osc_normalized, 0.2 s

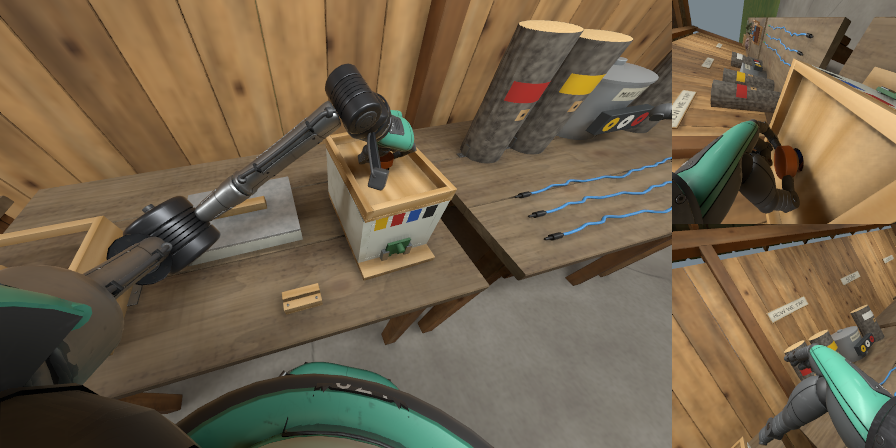R 446 -319 401, 65 74 -20, 75 -57 34, 96, tips 15 -12 123, 21 106 124, 4 106 125, -13 107 122, -28 104 102. L 538 -9 197, 49 23 -84, -42 91 1, 24, tips 16 -20 107, 16 -74 107, 6 -45 63, -10 -43 56, -22 -42 50. Base. Head 10 47. Camera 109 13 495, 61 12 -78, 17 -99 -1

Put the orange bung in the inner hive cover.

[0.000, 0.000, 0.000, 0.000, 0.000, 0.000, -1.00, 0.000, 0.000, 0.000, 0.000, 0.000, 0.000, 0.000, 0.000, 0.000, 0.000, 0.000, 0.000, 0.000, 0.000, 0.000, 0.000, -0.001, -0.052, 0.008, 0.005, 0.001, 0.81, 0.000, 0.000, 0.000, 0.000, 0.000, 0.000, 0.000, 0.000, 0.000, 0.000, 0.000, 0.000, 0.000, 0.000, 0.000, 0.000, 0.000, 0.000, 0.000, 0.000]
